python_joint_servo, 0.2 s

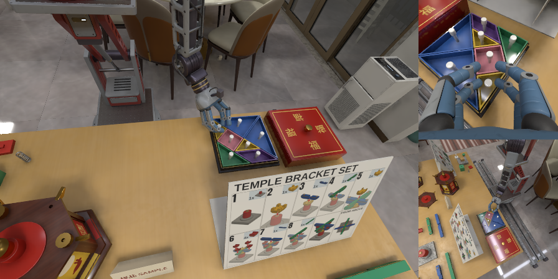R joints -52 71 107 16 -45 90, 557 473 62, 58 43 -69, 60 -80 0, 25, tips 18 -20 147, 18 20 147, -18 20 147, -18 -20 147. Torso joints 612. Base. Camera 955 274 623, -51 21 -83, 21 97 11
arm.servo_j([-0.908, 1.245, 1.875, 0.273, -0.787, 1.566])
arm.gripper.move(0.025)
arm.move_thumb(0.018, -0.020, 0.147)
arm.move_index(0.018, 0.020, 0.147)
arm.move_middle(-0.018, 0.020, 0.147)
arm.move_ring(-0.018, -0.020, 0.147)
torso.move(0.612)
base.move(0.000, 0.000, 0.000)

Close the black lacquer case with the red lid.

arm.servo_j([-0.907, 1.194, 1.912, 0.277, -0.773, 1.561])
arm.gripper.move(0.026)
arm.move_thumb(0.018, -0.021, 0.147)
arm.move_index(0.018, 0.022, 0.147)
arm.move_middle(-0.018, 0.021, 0.147)
arm.move_ring(-0.018, -0.021, 0.147)
